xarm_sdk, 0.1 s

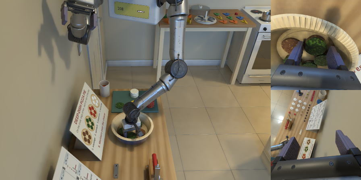R 609 22 727, 64 31 -70, 69 -63 35, 94. L 445 154 43, 0 0 -100, 65 -76 0, 61. Base. Camera 1296 525 1044, -74 -30 -60, -39 92 1
right.set_servo_cartesian([608.9, 21.8, 727.3, 153.9, -38.3, 64.7])
right.set_gripper_position(850)
left.set_servo_cartesian([445.4, 154.0, 42.8, -180.0, 0.2, 40.3])
left.set_gripper_position(555)
base.move(0.0, 0.0, 0.0)

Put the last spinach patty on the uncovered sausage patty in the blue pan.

right.set_servo_cartesian([609.0, 22.0, 727.3, 153.9, -38.3, 64.7])
left.set_servo_cartesian([434.9, 149.1, 78.6, -180.0, 0.1, 40.2])
base.move(0.0, -0.1, 0.0)
